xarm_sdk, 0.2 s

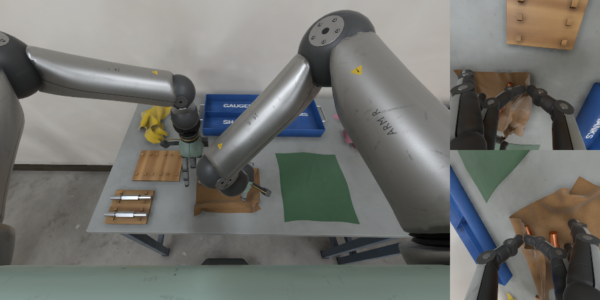R 444 -76 63, 48 -26 -84, -74 39 -54, 0, tips 0 -11 144, 23 78 145, 0 5 144, -23 77 145. L 499 106 74, -1 0 -100, 100 0 -1, 0, tips 0 12 144, 23 -88 140, 0 -5 144, -23 -78 145. Base. Head 0 54. Camera 128 1 669, 58 0 -81, 0 -100 0
right.set_servo_cartesian([444.5, -75.8, 63.3, -147.1, -0.3, -118.1])
right.set_gripper_position(0)
right.move_thumb(0.0, -10.7, 143.7)
right.move_index(23.0, 78.2, 145.2)
right.move_middle(0.0, 5.2, 143.9)
right.move_ring(-23.0, 77.4, 144.7)
left.set_servo_cartesian([498.6, 106.4, 74.3, -179.7, 0.2, 89.9])
left.set_gripper_position(0)
left.move_thumb(0.0, 12.0, 144.0)
left.move_index(23.0, -88.4, 140.5)
left.move_middle(0.0, -5.4, 143.7)
left.move_ring(-23.0, -77.7, 145.0)
base.move(0.0, 0.0, 0.0)
head.move(0.0, 54.4)

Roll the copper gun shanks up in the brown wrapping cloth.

right.set_servo_cartesian([452.6, -76.2, 62.6, -147.2, -0.3, -118.1])
right.move_thumb(0.0, 0.2, 138.3)
right.move_index(23.0, 77.9, 145.4)
right.move_middle(0.0, -10.4, 135.7)
right.move_ring(-23.0, 77.5, 144.7)
left.set_servo_cartesian([500.7, 109.0, 75.4, -179.7, 0.1, 89.9])
left.move_thumb(0.0, -0.5, 138.5)
left.move_index(23.0, -89.0, 140.3)
left.move_middle(0.0, 9.8, 136.4)
base.move(0.1, 0.0, 0.0)
head.move(-0.2, 54.4)
